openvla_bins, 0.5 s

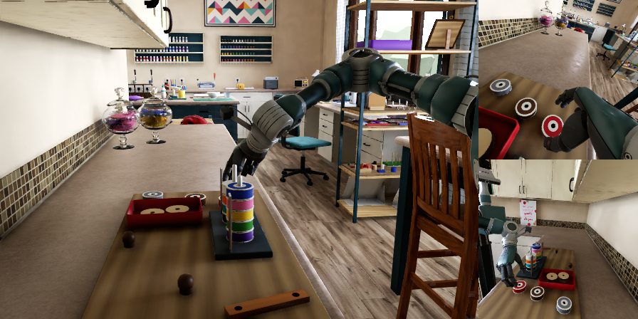R -25 59 1062, -40 90 17, -9 -22 97, 69, tips 15 4 125, 24 88 126, 6 89 126, -10 40 66, -21 40 59. Base. Camera 366, 0 -98 -22

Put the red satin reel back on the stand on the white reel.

128 136 130 128 128 127 185 128 128 128 128 128 128 128 128 128 128 128 128 128 128 128 128 128 128
